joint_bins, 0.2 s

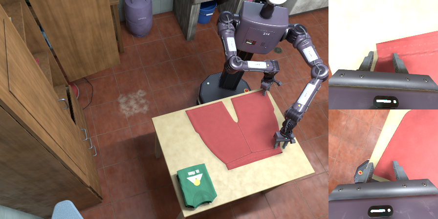R joints 77 -15 -106 94 -67 -26 137, 269 193 808, 14 23 -96, 86 -52 1, 49. L joints 89 31 -121 61 -47 -2 138, 680 295 809, 36 8 -93, 23 -97 0, 48. Torso joints 713. Base. Camera 1448 -374 2505, -46 -7 -89, -21 98 3

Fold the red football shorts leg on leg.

128 129 127 128 129 128 128 114 127 128 128 128 128 128 128 111 128 128 128 128
